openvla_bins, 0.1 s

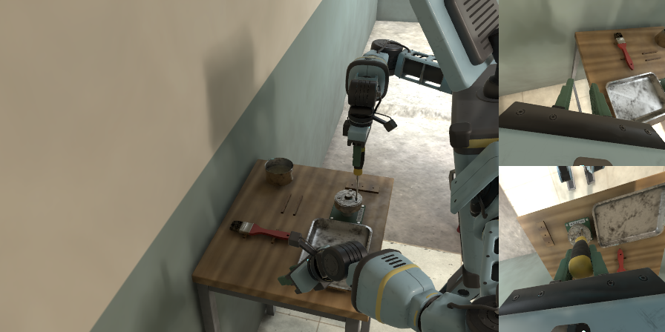R 311 -22 1432, 6 82 57, -35 56 -75, 29. L 92 252 1153, -46 32 83, 69 -46 56, 31. Base. Camera 1053, -7 -82 -57

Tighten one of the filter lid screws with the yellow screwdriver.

129 128 128 131 164 154 2 128 128 128 128 128 128 72 128 128 128
